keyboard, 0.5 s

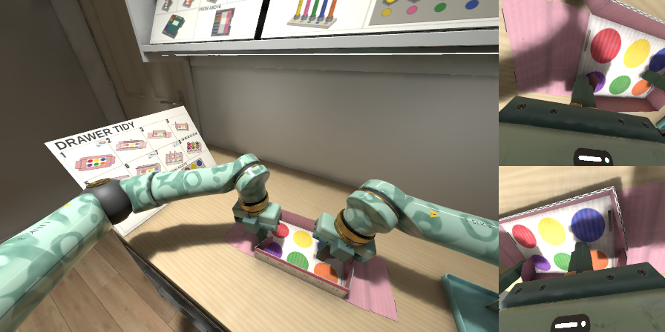R 186 425 229, -19 98 10, 88 22 -42, 0. L 37 416 269, 19 98 -8, 88 -21 -42, 0. Base. Camera 1239, 0 55 83, 100 0 0

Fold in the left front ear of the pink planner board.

L> d4 r4 s9 i1 j2
